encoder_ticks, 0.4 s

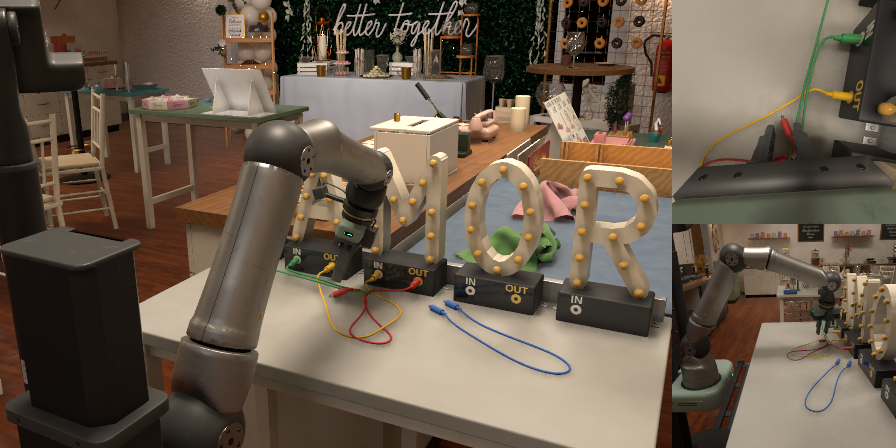R joints 6 24 10 87 14 73 -106, 562 71 859, -7 29 -95, 97 25 0, 26. Torso joints 284. Base. Camera -549 -531 1353, 84 46 -30, 48 -88 -1
2120,2322,2158,3040,2204,2877,839,26,284,0,0,2048

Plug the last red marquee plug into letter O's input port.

2110,2335,2182,3032,2172,2895,759,26,284,0,0,2048
